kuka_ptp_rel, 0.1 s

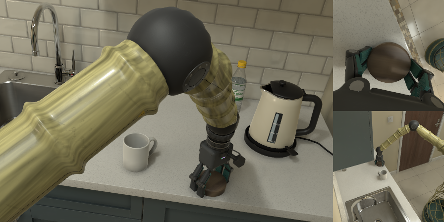R joints 132 40 -9 80 -26 -46 -63, 734 -690 10, 0 -1 -100, -71 71 0, 90. Torso joints 677. Camera -46 -590 736, 84 5 -53, 11 -99 8

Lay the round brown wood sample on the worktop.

PTP_REL {A1 0.40, A2 -0.10, A3 -0.15, A4 0.08, A5 0.01, A6 -0.30, A7 0.02}
GRIP(80.2)
